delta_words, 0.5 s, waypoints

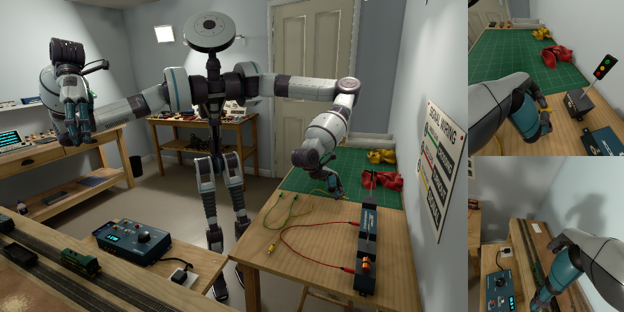R -444 161 716, 0 100 0, 32 0 -95, 119, tips 21 -14 152, 30 130 154, 6 130 155. L 412 570 924, 38 83 -41, -49 -19 -85, 0, tips 24 -43 133, 28 -69 135, 9 -56 79. Base. Camera 616, -3 35 94, 100 8 0

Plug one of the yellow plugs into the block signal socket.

R down 1 tipaway 0 L right 31 down 17 near 13 ccw 6t501492497i501508496m500500499 B500500500
